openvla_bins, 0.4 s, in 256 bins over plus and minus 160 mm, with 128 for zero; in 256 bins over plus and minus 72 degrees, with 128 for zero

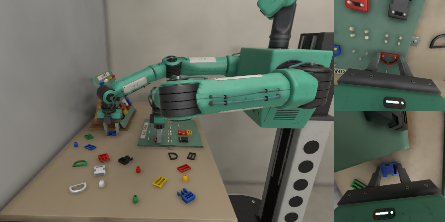R -275 104 1018, -1 86 51, 100 3 -3, 43. L -35 125 948, -3 95 32, -1 32 -95, 49. Base. Camera 453, 2 -94 -33

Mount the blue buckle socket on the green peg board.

128 128 128 128 128 128 76 128 128 128 128 128 128 148 128 128 128
